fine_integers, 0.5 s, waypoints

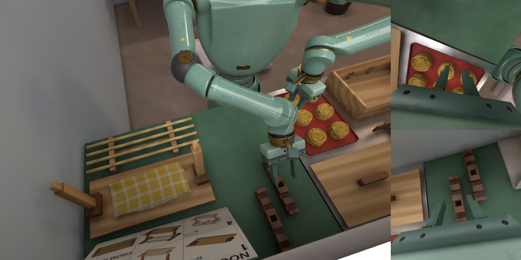R 666 68 92, 54 17 -82, 29 -96 -1, 50. L 407 149 117, 2 -1 -100, -90 -43 -1, 30. Base. Camera 891 -143 731, -53 -8 -84, -2 100 -9
66590,6761,9237,-28820,-4232,-8956,5044,40651,14927,11709,-26551,16755,-341,3044,0,0,0

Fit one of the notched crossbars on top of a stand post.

66740,6877,2152,-28830,-4268,-8967,5044,40655,14925,11705,-26550,16754,-337,3044,-5,17,2
